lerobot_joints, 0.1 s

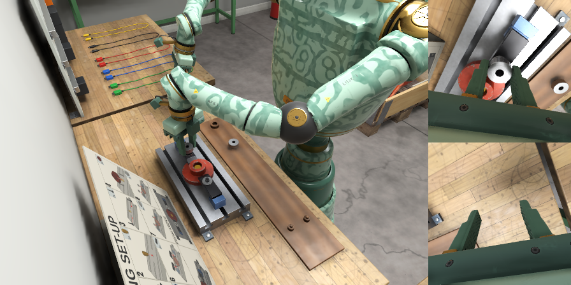R joints 53 71 -65 129 84 -97 -80, 392 -321 128, 30 -7 -95, -22 -98 0, 59. L joints 65 -2 -67 66 95 -121 -149, 487 -33 96, 0 0 -100, -94 -35 0, 32. Torso joints 423. Base. Camera 695 545 688, -33 -65 -69, -88 48 -3
{"right_j1.pos": 52.7, "right_j2.pos": 71.2, "right_j3.pos": -65.1, "right_j4.pos": 129.3, "right_j5.pos": 84.2, "right_j6.pos": -96.6, "right_j7.pos": -80.3, "right_grip.pos": 53, "left_j1.pos": 64.6, "left_j2.pos": -2.4, "left_j3.pos": -66.6, "left_j4.pos": 65.6, "left_j5.pos": 94.7, "left_j6.pos": -121.0, "left_j7.pos": -148.6, "left_grip.pos": 29, "t1.pos": 423.5, "forward.pos": 0.0, "left.pos": 0.0, "turn_left.pos": 0.0}

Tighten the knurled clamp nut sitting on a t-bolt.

{"right_j1.pos": 52.7, "right_j2.pos": 71.2, "right_j3.pos": -65.1, "right_j4.pos": 129.4, "right_j5.pos": 84.2, "right_j6.pos": -96.6, "right_j7.pos": -80.3, "right_grip.pos": 53, "left_j1.pos": 64.5, "left_j2.pos": -2.3, "left_j3.pos": -66.5, "left_j4.pos": 65.9, "left_j5.pos": 94.6, "left_j6.pos": -121.0, "left_j7.pos": -151.9, "left_grip.pos": 0, "t1.pos": 423.5, "forward.pos": 0.0, "left.pos": -0.1, "turn_left.pos": 0.0}
